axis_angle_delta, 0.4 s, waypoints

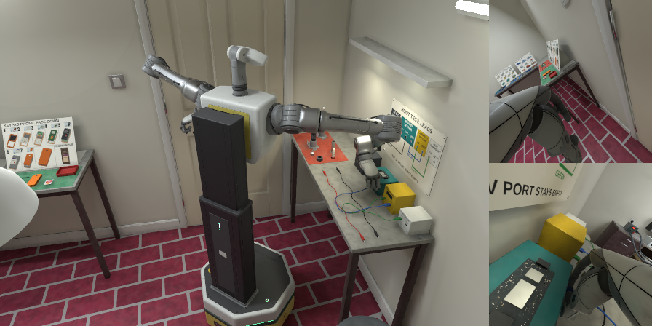R 413 -529 837, 4 -9 -99, -77 -64 3, 1, tips 18 39 121, 22 64 123, 7 49 67, -11 47 61. L 203 499 982, 4 9 -100, 58 -81 -5, 15, tips 16 -29 122, 18 -73 124, 7 -47 80, -11 -43 71. Base. Camera -1066 -830 1894, 68 50 -53, 57 -82 -5

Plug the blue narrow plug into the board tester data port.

right position: 0.1 -0.1 -0.1; rotation: 0.11 0.95 -0.29 0.1; gripper: 0.7; thumb: -0.1 -0.5 0.1; index: 0.1 0.5 0.0; middle: 0.0 0.0 0.2; ring: 0.0 -0.1 0.1
left position: 0.1 -0.1 0.0; gripper: 1.5; thumb: 0.0 0.0 0.0; index: 0.0 0.0 0.0; middle: 0.0 0.0 0.0; ring: 0.0 0.0 0.0
base: 0.0 0.0 0.0
